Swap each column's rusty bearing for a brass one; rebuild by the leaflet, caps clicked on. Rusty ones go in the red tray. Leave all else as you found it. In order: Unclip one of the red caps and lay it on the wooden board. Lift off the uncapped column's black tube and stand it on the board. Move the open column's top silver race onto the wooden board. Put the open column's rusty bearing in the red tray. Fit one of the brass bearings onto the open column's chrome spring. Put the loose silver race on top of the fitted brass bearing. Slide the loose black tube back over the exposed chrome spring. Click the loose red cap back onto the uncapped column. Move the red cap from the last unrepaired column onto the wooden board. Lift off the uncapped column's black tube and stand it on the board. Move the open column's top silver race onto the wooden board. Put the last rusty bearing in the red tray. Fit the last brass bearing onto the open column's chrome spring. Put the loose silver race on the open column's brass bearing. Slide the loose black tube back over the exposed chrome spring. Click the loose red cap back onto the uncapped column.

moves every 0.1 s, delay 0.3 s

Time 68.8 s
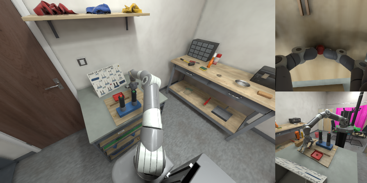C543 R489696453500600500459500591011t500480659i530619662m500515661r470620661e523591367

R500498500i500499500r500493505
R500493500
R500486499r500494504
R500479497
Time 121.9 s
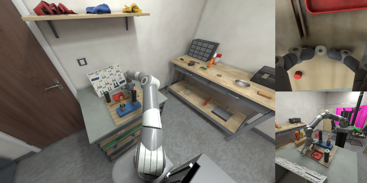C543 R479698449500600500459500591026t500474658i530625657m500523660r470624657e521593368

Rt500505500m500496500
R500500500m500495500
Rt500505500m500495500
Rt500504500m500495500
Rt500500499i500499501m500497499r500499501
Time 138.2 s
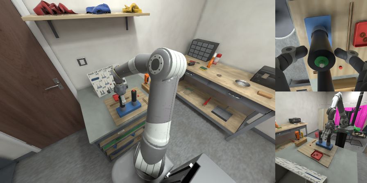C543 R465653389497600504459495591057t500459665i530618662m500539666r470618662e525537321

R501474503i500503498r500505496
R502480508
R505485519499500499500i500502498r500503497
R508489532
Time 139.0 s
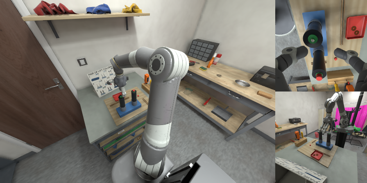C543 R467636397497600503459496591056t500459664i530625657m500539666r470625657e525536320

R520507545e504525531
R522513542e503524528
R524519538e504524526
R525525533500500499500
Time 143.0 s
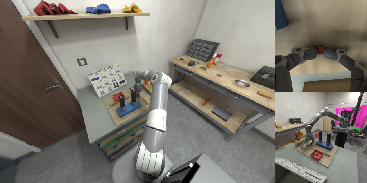C543 R503696445500600500459500591011t500479658i530623659m500514661r470623658e536584362

R500495500i500492505r500492505
R499488500i500492505r500492505
R498478499i500493504r500492505
R497469499i500493504r500493504
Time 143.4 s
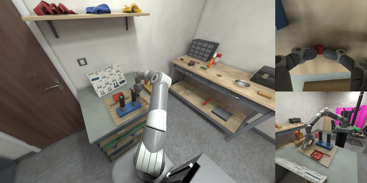C543 R503696445500600500459500591011t500479658i530613666m500514660r470613666e536584362

R492459498
R486452496e493478489
R482450493e492477488
R480452490e489477488
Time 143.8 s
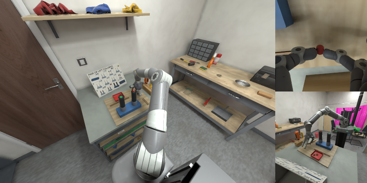C543 R502687445500600500459500591011t500479658i530604672m500514660r470603672e536579360

R477454487e488477487
R476456484e489477486
R475458479e490476483
R475461474e491476480
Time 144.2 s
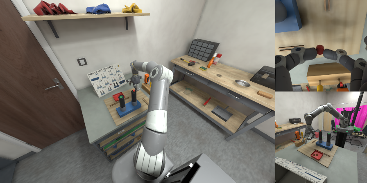C543 R494665442500600501459499591011t500479658i530601673m500514660r470601673e532568354

R476465469e493475478
R477468465
R478473460
R479478457
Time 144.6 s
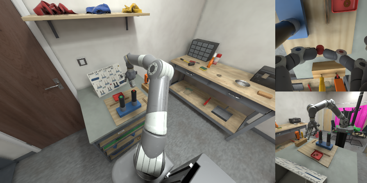C543 R484647433500600501459499591011t500479658i530601673m500514660r470601673e528557346

R481483454
R482488452e497478467
R485492453e498481468
R487496456
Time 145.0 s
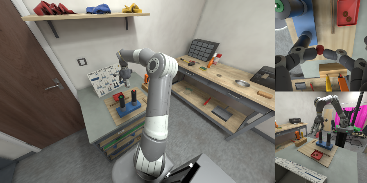C543 R474634416500600501459499591011t500479658i530601673m500514660r470601673e525545333

R490501466
R494504478
R498503490
hold
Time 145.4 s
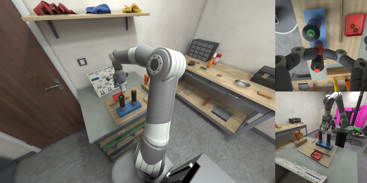C543 R466630395500600501459499591011t500479658i530601673m500514660r470601673e523535318

hold
hold
R500509501t500507497i500502499m500488494r500502499
R500517501t500512494m500481488
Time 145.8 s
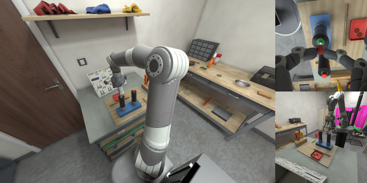C543 R465632389500600500459500591011t500479658i530601673m500514660r470601673e522533314

R500518501t500516491i500499500m500476484r500499501
R500514501i500496502r500496502
R500510500t500517490i500495502r500494503
R500509500i500495502r500495502
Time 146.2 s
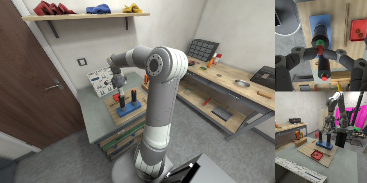C543 R465635389500600500459500591011t500479659i530602673m500513660r470602672e523534316

R500510500r500496502
R500511500
hold
hold
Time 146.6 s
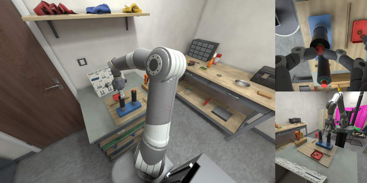C543 R465640389500600500459500591011t500479659i530597675m500513660r470597675e523535318

R501509500t500516492i500499501m500477488
R501508500
R501505500t500514493i500501500m500478488r500501500
R500502500t500513494i500502499m500480490r500502499
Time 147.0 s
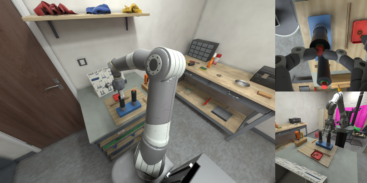C543 R465641390500600500459500591011t500480657i530596675m500514659r470595676e523536319

R500499500t500510495i500504498m500484492r500504498
R501497500t500508497i500506497m500487495r500506497
R501497500t500506497i500509496m500491496r500509495
Rt500504498i500511494m500494497r500511494
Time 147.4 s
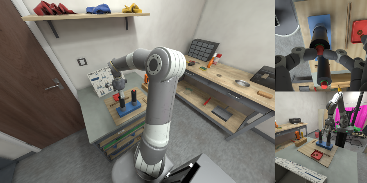C543 R465641389500600500459500591010t500480657i530596676m500514659r470596676e523535318

Ri500510494r500511494
Ri500508494r500509495
R500500500t500505497i500506496r500505496
Ri500504497r500505496
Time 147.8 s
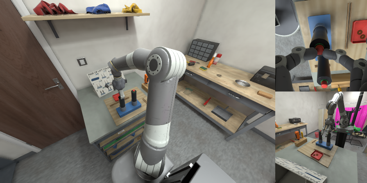C543 R465640389500600500459500591010t500480659i530606671m500513661r470605671e523535317

Ri500503498r500505496
hold
Rt500504498m500495498r500505496
Rt500502499m500498499r500499501
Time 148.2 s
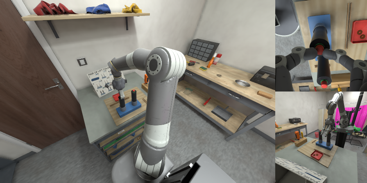C543 R465640389500600500459500591010t500480659i530614665m500513661r470613667e523535318

Rt500499500i500499501m500501500r500496503
Rt500498500m500502500
Rt500496500m500504500
Rt500495500m500505500
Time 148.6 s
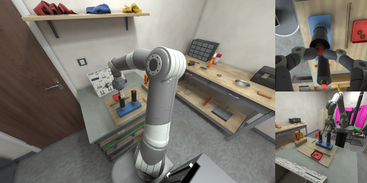C543 R465640389500600500459500591010t500480659i530616664m500513661r470617664e523535318

Rt500493501i500504497m500508500r500507495
Rt500494500i500507494r500506495
Rt500495500i500508494
Rt500496499i500506495r500505496
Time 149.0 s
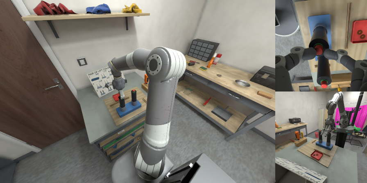C543 R465640389500600500459500591016t500477659i530615665m500517661r470611668e523535318

R500499499t500498499r500507495
R500490499
R501479499t500500499i500501499m500500499r500505496
R504468492t500503500r500506494
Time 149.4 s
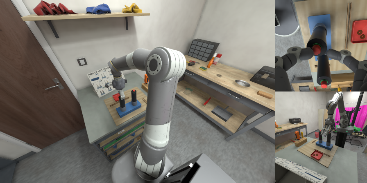C543 R465641389500600500459500591028t500472658i530623659m500523661r470613667e523535318

R507461485t500504500r500505495
R509457477r500504496
R511459472t500503500r500503497
R511464474r500503497
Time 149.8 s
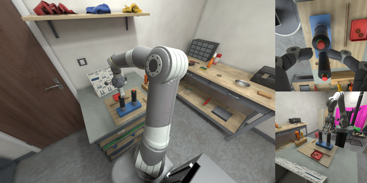C543 R466632388500600500459500591028t500471657i530624657m500523660r470621660e522533312

R509469479
R506482486r500503497
R504495493r500503497
R502501497r500503497
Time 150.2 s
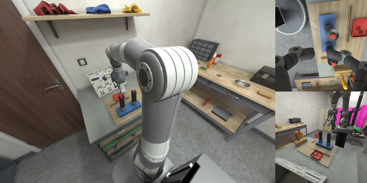C543 R470614378500600501459499591025t500475658i530624657m500523660r470619662e514526290

Rr500503497
Rr500505496
R500500500
Rr500506495
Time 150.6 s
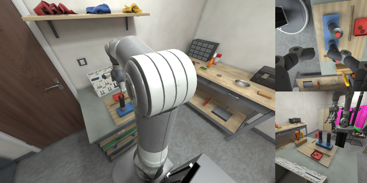C543 R472610373500600500459500591024t500475658i530624657m500523660r470617664e510526283

Rr500505495
Rr500504496
Rr500505496
Rr500505496
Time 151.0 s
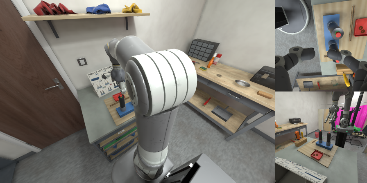C543 R472610373500600500459500591024t500475658i530624657m500523660r470621661e510526283

hold
hold
hold
hold
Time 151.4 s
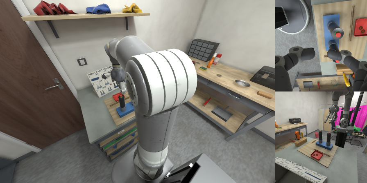C543 R472610373500600500459500591024t500475658i530624657m500523660r470624658e510526283

hold
hold
hold
hold
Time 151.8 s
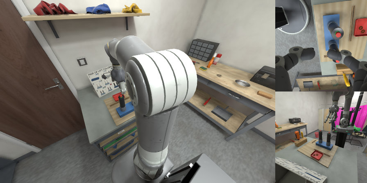C543 R472610373500600500459500591024t500475658i530624657m500523660r470623658e510526283

hold
hold
hold
hold
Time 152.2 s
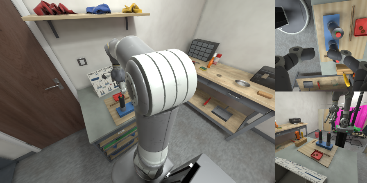C543 R472610373500600500459500591024t500475658i530624657m500523660r470623658e510526283

done
